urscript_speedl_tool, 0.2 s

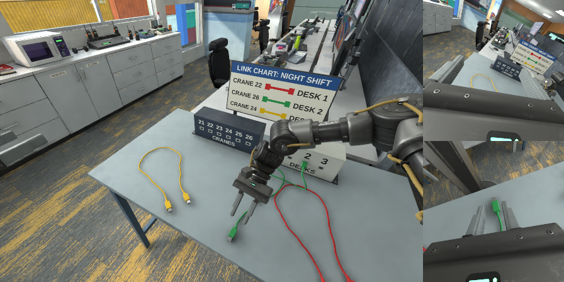R 86 530 277, -44 67 -60, -81 0 59, 33. L -400 242 295, 36 7 93, 92 -19 -34, 110. Base. Camera 1453, 0 64 77, 100 0 0

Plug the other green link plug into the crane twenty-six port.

speedl(in_tool([0.007, 0.005, 0.026, 0.20, 0.01, -0.19]), a=5) # right
rq_move(179) # right
speedl(in_tool([0.000, 0.000, 0.000, 0.00, 0.00, 0.00]), a=5) # left
rq_move(0) # left
set_base([0.000, 0.000, 0.00])
